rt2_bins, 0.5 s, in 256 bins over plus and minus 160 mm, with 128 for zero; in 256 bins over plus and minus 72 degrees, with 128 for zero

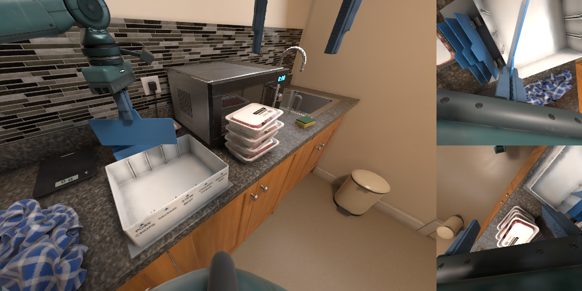R 401 -114 1314, 0 0 -100, 0 100 0, 110. L 474 250 1157, 1 -1 -100, -100 -6 -1, 3. Base. Head 1 37. Camera 117 2 1324, 80 2 -60, 2 -100 0

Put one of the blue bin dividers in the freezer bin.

0 128 128 128 128 128 128 0 85 119 125 129 128 78 255 128 128 128 128 128
